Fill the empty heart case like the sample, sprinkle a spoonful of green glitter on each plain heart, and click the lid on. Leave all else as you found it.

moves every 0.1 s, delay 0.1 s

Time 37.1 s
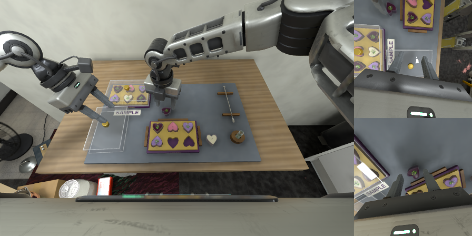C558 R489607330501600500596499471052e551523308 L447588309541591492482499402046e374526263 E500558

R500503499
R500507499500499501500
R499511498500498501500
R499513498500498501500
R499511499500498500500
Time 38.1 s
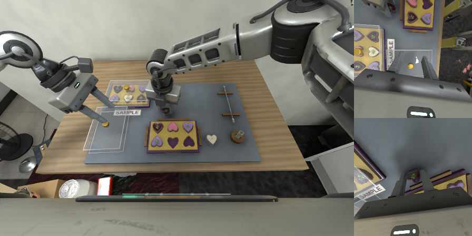C558 R489614329500600500597500474037e550527308 L447588309541591492482499402046e374526263 E500558

hold
R500500500500500500497
hold
R500499500
R500492500
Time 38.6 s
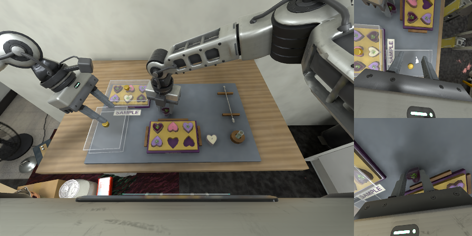C558 R489614329500600500597500474037e550527308 L447588309541591492482499402046e374526263 E500558

R501482498500498500500
R506470491500492500500
R513463480500483500500
R522473466500471500500
R528487453500461500500e532479495
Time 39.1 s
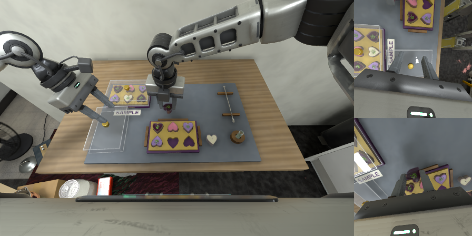C558 R492600323499600500600501493037e556519308 L447588309541591492482499402046e374526263 E500558

R532497448499457500500
R532501449499457500500
R527510457500464500500
R520519467500473499500
R510522481499484499500
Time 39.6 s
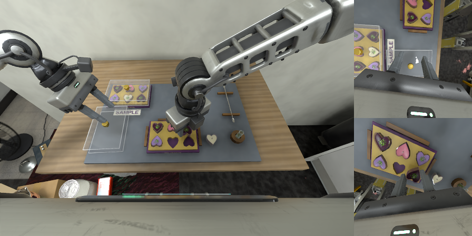C558 R507601297499600501579501561037e572512305 L447588309541591492482499402046e373526263 E500558

R503519493
R501511498
R500503500500500500500
hold
R500500500
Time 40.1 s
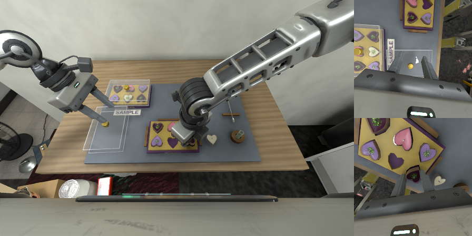C558 R509607294499600500573501568037e571517306 L447588309541591492482499402046e374526263 E500558

hold
R501503500
R501506500
R500508500
R500508500
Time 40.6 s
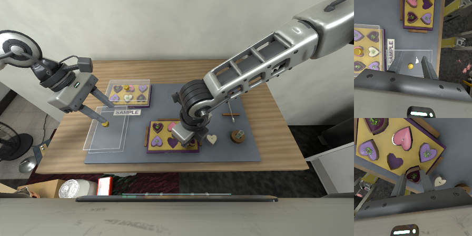C558 R509609294499600500573501568037e571518306 L447588309541591492482499402046e373526263 E500558

R500505500
R500502500
hold
hold
R500500500500500500510
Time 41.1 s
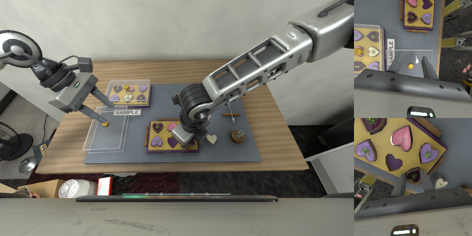C558 R509611294499600500573501568037e571519306 L447588309541591492482499402046e374526263 E500558

hold
hold
hold
R500496500
R501489500
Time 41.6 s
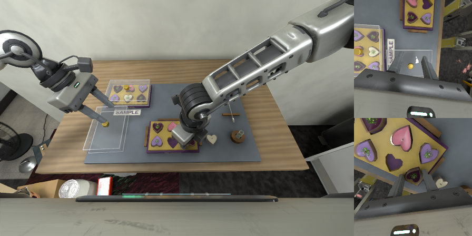C558 R509611294499600500573501568047e571519306 L447588309541591492482499402046e374526263 E500558

R511485502500500500505e512486495
R528484504e529481490
R542488506500499500500e544486483
R548496507500498499500e548492479
R540504505e536498482
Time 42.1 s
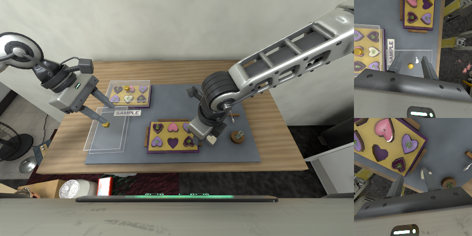C558 R523604296499600500573500569052e583513301 L447588309541591492482499402046e373526263 E500558

R522509503500499500500e521506490
R509510501e510511496
Re504507499
R500501501500500499500
hold
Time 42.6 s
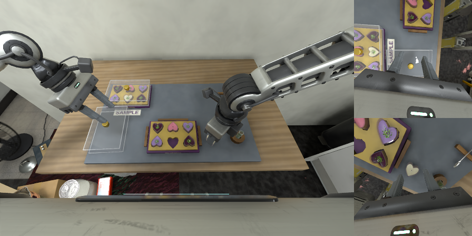C558 R532607297500600500572500570052e594515295 L447588309541591492482499402046e374526263 E500558

hold
R500502500
R500506500
R499511500
R499513500e500514502
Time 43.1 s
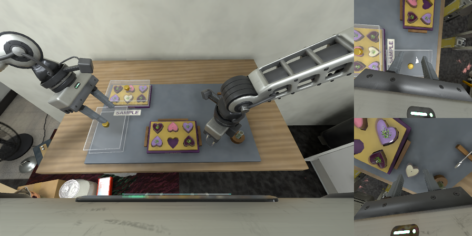C558 R532609297500600500572500570052e593516296 L447588309541591492482499402046e374526263 E500558

R499511500e503518500
R500508500e504513499
R500504500
R500501500500500500483
hold
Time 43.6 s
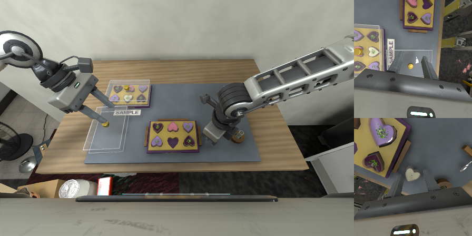C558 R531613297500600500572500570052e594522297 L447588309541591492482499402046e374526263 E500558

hold
hold
hold
hold
hold
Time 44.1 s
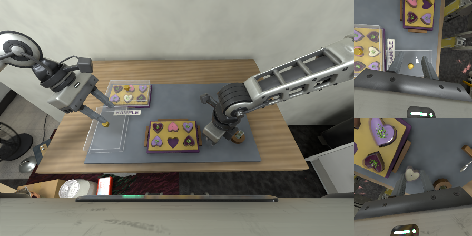C558 R531613297500600500572500570037e594522297 L447588309541591492482499402046e374526263 E500558

hold
R500498500
R499491500
R496482500
R483472499
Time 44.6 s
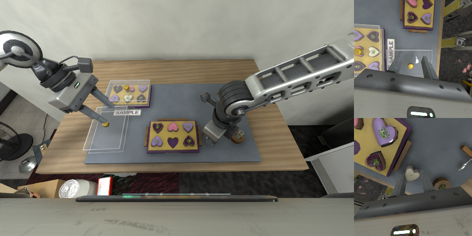C558 R531611297500600500572500570037e594521296 L447588309541591492482499402046e374526263 E500558

R467467497500501500500
R450478496
R441493496500501500500
R442504495500501500500
R451510496500501500500e448510512
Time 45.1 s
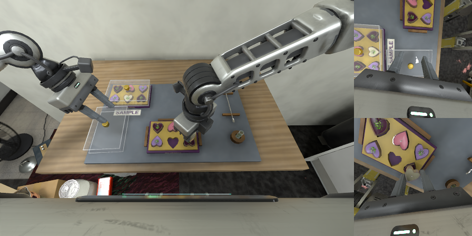C558 R508600296500600500573500569037e577517304 L447588309541591492482499402046e374526263 E500558

R470516498
R488518499
R498512500
hold
hold
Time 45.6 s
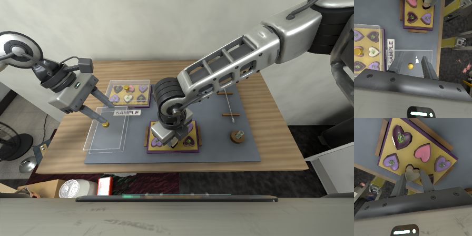C558 R497607295500600500573500568037e561523308 L447588309541591492482499402046e373526263 E500558

hold
R500503500
R500506500
R500508499
R500509499
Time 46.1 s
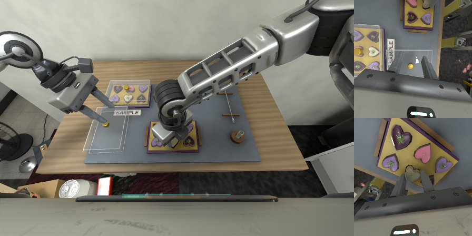C558 R497609295500600500573500568037e561523308 L447588309541591492482499402046e374526263 E500558

R500506500
hold
hold
R500500500500500500510
hold
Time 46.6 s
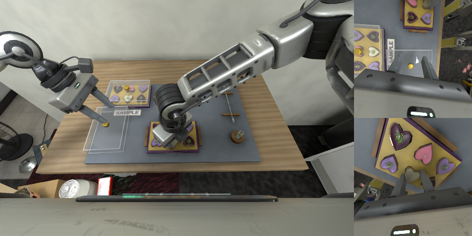C558 R497611295500600500573500568040e560525308 L447588309541591492482499402046e374526263 E500558

hold
hold
R500499500 L501500500500500499492
R501492501 L508501499500500498500
R504485503499502500472 L518502499500500497500
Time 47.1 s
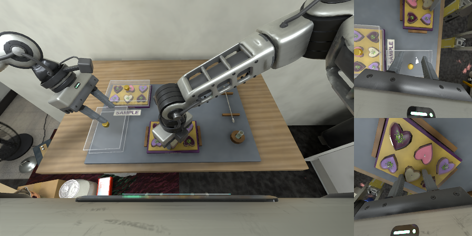C558 R497611295500600500573500568047e560525308 L447588309542590492482499402038e374526263 E500558

R516484512496506499500 L534502498499501494500
R531487523493511497500 L548503497498502492500
R540492531490514496500 L557505497498502491500
R544497534489516495500 L561505496498502489500e521508535
R546499535489517495500 L562504496498502489500e525508536
